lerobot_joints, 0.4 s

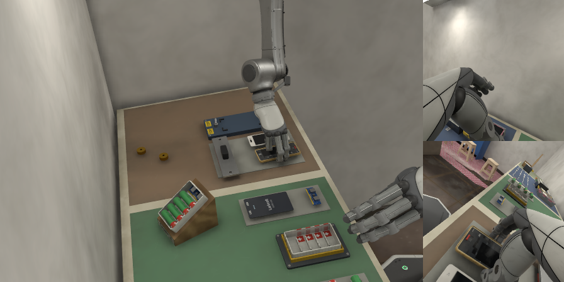R joints 3 88 -74 106 0 14 33, 293 -446 22, 0 0 -100, 46 89 0, 57, tips 13 14 134, 25 87 135, 6 87 135, -11 44 72. L joints 18 25 -38 126 -15 -59 90, 611 68 340, 53 -61 -59, -85 -35 -40, 104, tips 9 10 133, 25 -112 135, 7 -113 135, -11 -113 131. Torso joints 915. Base. Camera 1149 425 944, -48 -66 -58, -76 64 -10
{"right_j1.pos": 3.0, "right_j2.pos": 88.2, "right_j3.pos": -73.6, "right_j4.pos": 106.1, "right_j5.pos": 0.1, "right_j6.pos": 14.3, "right_j7.pos": 33.0, "right_grip.pos": 55, "right_thumb_x.pos": 12.5, "right_thumb_y.pos": 13.6, "right_thumb_z.pos": 133.9, "right_index_x.pos": 25.4, "right_index_y.pos": 86.8, "right_index_z.pos": 135.5, "right_middle_x.pos": 6.4, "right_middle_y.pos": 86.7, "right_middle_z.pos": 135.4, "right_ring_x.pos": -10.7, "right_ring_y.pos": 43.7, "right_ring_z.pos": 71.6, "left_j1.pos": 17.7, "left_j2.pos": 25.0, "left_j3.pos": -38.2, "left_j4.pos": 126.4, "left_j5.pos": -15.1, "left_j6.pos": -58.9, "left_j7.pos": 89.8, "left_grip.pos": 100, "left_thumb_x.pos": 8.8, "left_thumb_y.pos": 9.9, "left_thumb_z.pos": 133.1, "left_index_x.pos": 24.9, "left_index_y.pos": -112.5, "left_index_z.pos": 134.8, "left_middle_x.pos": 6.5, "left_middle_y.pos": -112.5, "left_middle_z.pos": 135.3, "left_ring_x.pos": -11.3, "left_ring_y.pos": -113.2, "left_ring_z.pos": 131.3, "t1.pos": 915.3, "forward.pos": 0.0, "left.pos": 0.0, "turn_left.pos": 0.0}

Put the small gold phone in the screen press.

{"right_j1.pos": 3.0, "right_j2.pos": 88.3, "right_j3.pos": -73.6, "right_j4.pos": 106.2, "right_j5.pos": 0.1, "right_j6.pos": 14.3, "right_j7.pos": 33.1, "right_grip.pos": 39, "right_thumb_x.pos": 13.4, "right_thumb_y.pos": 24.1, "right_thumb_z.pos": 132.9, "right_index_x.pos": 25.6, "right_index_y.pos": 82.7, "right_index_z.pos": 135.1, "right_middle_x.pos": 6.8, "right_middle_y.pos": 82.0, "right_middle_z.pos": 134.6, "right_ring_x.pos": -10.7, "right_ring_y.pos": 43.7, "right_ring_z.pos": 68.6, "left_j1.pos": 17.7, "left_j2.pos": 25.0, "left_j3.pos": -38.2, "left_j4.pos": 126.4, "left_j5.pos": -15.1, "left_j6.pos": -58.9, "left_j7.pos": 89.8, "left_grip.pos": 100, "left_thumb_x.pos": 8.8, "left_thumb_y.pos": 9.9, "left_thumb_z.pos": 133.1, "left_index_x.pos": 24.9, "left_index_y.pos": -112.5, "left_index_z.pos": 134.8, "left_middle_x.pos": 6.5, "left_middle_y.pos": -112.5, "left_middle_z.pos": 135.3, "left_ring_x.pos": -11.3, "left_ring_y.pos": -113.2, "left_ring_z.pos": 131.3, "t1.pos": 915.3, "forward.pos": -0.1, "left.pos": 0.2, "turn_left.pos": 0.0}
